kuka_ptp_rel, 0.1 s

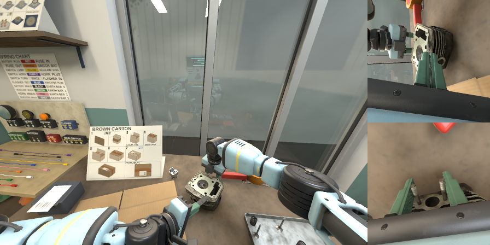R joints 104 20 -86 48 82 -81 -105, 663 -220 38, 1 1 -100, -74 -68 -1, 47. L joints 99 25 -98 120 10 -47 -17, 470 -86 133, 55 -71 -44, -29 33 -90, 1. Torso joints 407. Base. Head -7 23. Camera 204 -12 569, 91 -12 -39, -13 -99 0

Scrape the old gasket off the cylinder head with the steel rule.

R: GRIP(36.6)
L: PTP_REL {A1 0.95, A2 -2.42, A3 0.70, A4 -2.21, A5 1.86, A6 -0.18, A7 -0.41}
L: GRIP(0.0)
